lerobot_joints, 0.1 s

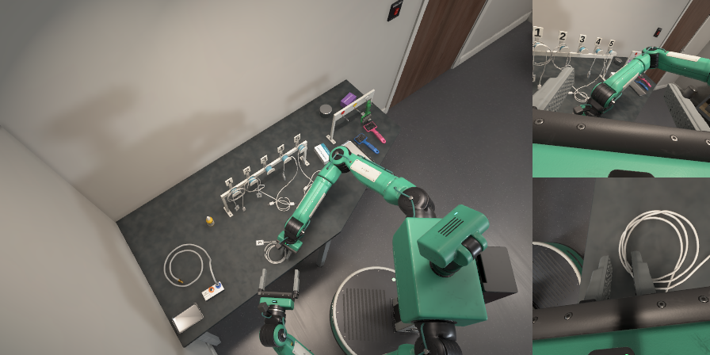R joints 58 47 -88 101 -115 50 -2, 569 -173 848, 21 34 -91, 86 -52 0, 24. L joints 43 17 -19 103 -76 74 -25, 572 17 1267, -7 -99 -7, -96 5 26, 110. Torso joints 741. Camera 524 325 2578, 8 -47 -88, -100 -6 -6
{"right_j1.pos": 58.3, "right_j2.pos": 47.3, "right_j3.pos": -87.7, "right_j4.pos": 101.1, "right_j5.pos": -115.3, "right_j6.pos": 50.1, "right_j7.pos": -2.1, "right_grip.pos": 22, "left_j1.pos": 43.0, "left_j2.pos": 16.7, "left_j3.pos": -19.4, "left_j4.pos": 102.7, "left_j5.pos": -76.4, "left_j6.pos": 73.8, "left_j7.pos": -25.3, "left_grip.pos": 100, "t1.pos": 740.9}

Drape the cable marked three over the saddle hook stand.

{"right_j1.pos": 56.9, "right_j2.pos": 45.3, "right_j3.pos": -88.4, "right_j4.pos": 98.3, "right_j5.pos": -117.0, "right_j6.pos": 48.0, "right_j7.pos": -2.0, "right_grip.pos": 22, "left_j1.pos": 43.0, "left_j2.pos": 16.7, "left_j3.pos": -19.4, "left_j4.pos": 102.8, "left_j5.pos": -76.4, "left_j6.pos": 73.8, "left_j7.pos": -25.2, "left_grip.pos": 100, "t1.pos": 741.1}
